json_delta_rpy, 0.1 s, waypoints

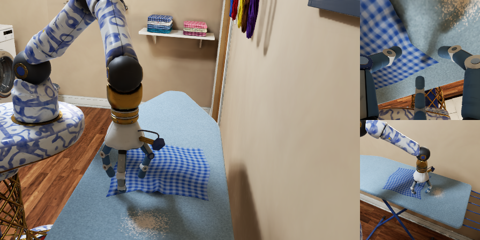R 83 -504 921, 0 -1 -100, -98 19 0, 65, tips 0 -41 146, 35 20 146, -35 20 146. Camera -279 -1064 1358, 63 67 -39, 75 -66 7

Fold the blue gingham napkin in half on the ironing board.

{"arm": {"position": {"x": 7.0, "y": -2.7, "z": -20.4}, "rotation": {"roll": 0.0, "pitch": 0.0, "yaw": 1.0}, "thumb": {"thumb_x": 0.0, "thumb_y": 0.4, "thumb_z": 0.0}, "index": {"index_x": 0.2, "index_y": 0.1, "index_z": -0.1}, "middle": {"middle_x": -0.2, "middle_y": 0.0, "middle_z": 0.0}}}
